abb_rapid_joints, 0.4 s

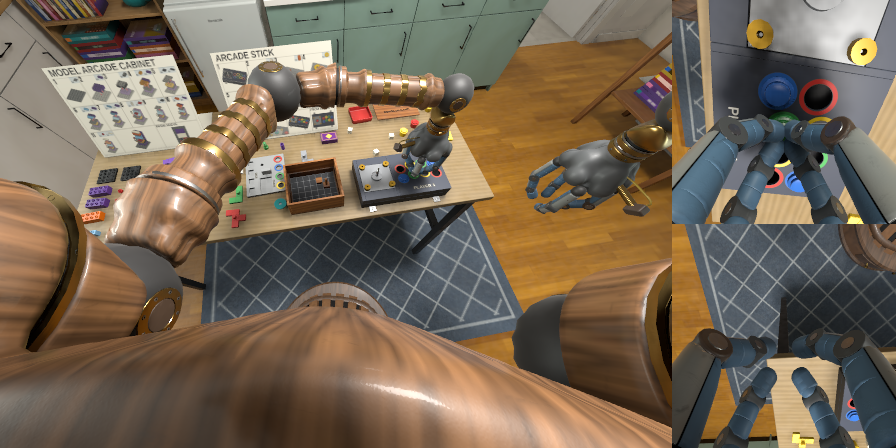R joints 96 89 -89 127 90 -92 -26, 446 -524 999, 1 0 -100, 55 84 0, 30, tips 0 -25 178, 25 0 179, 0 25 179, -24 0 178. L joints -2 80 -93 80 81 -85 -28, 609 -230 879, 0 0 -100, 35 94 0, 5, tips 0 13 179, 12 0 177, 1 -12 178, -11 1 178. Torso joints 297. Base. Camera 82 -7 1521, 41 5 -91, 11 -99 -1
T_ROB_R: MoveAbsJ [95.9,89.3,-88.6,126.9,89.9,-91.8,-25.8], vmax, fine, tool0;
T_ROB_R: g_MoveTo 30.4;
T_ROB_R: Set_thumb [0.0,-24.7,178.5];
T_ROB_R: Set_index [25.0,-0.1,178.5];
T_ROB_R: Set_middle [0.3,25.2,179.0];
T_ROB_R: Set_ring [-24.5,-0.2,178.2];
T_ROB_L: MoveAbsJ [-2.1,80.2,-92.8,79.8,81.0,-84.8,-28.1], vmax, fine, tool0;
T_ROB_L: g_MoveTo 4.8;
T_ROB_L: Set_thumb [0.0,12.9,178.9];
T_ROB_L: Set_index [12.2,0.5,177.5];
T_ROB_L: Set_middle [0.5,-11.5,177.7];
T_ROB_L: Set_ring [-11.4,0.7,177.7];
Set_torso [296.7];
Set_base [0.0,0.0,0.0];

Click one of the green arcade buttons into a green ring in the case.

T_ROB_R: MoveAbsJ [95.7,89.4,-88.5,126.6,90.0,-91.8,-25.9], vmax, fine, tool0;
T_ROB_R: g_MoveTo 30.3;
T_ROB_R: Set_thumb [0.0,-24.8,178.5];
T_ROB_R: Set_index [25.1,-0.1,178.5];
T_ROB_R: Set_middle [0.4,25.3,178.8];
T_ROB_R: Set_ring [-24.4,0.2,178.1];
T_ROB_L: MoveAbsJ [-2.2,79.6,-93.0,79.2,80.6,-84.6,-28.5], vmax, fine, tool0;
T_ROB_L: g_MoveTo 0.0;
T_ROB_L: Set_thumb [0.0,5.0,174.0];
T_ROB_L: Set_index [3.2,-0.4,172.5];
T_ROB_L: Set_middle [-0.3,-1.8,172.0];
T_ROB_L: Set_ring [-0.7,-0.1,172.1];
Set_torso [295.5];
Set_base [0.0,0.1,0.0];
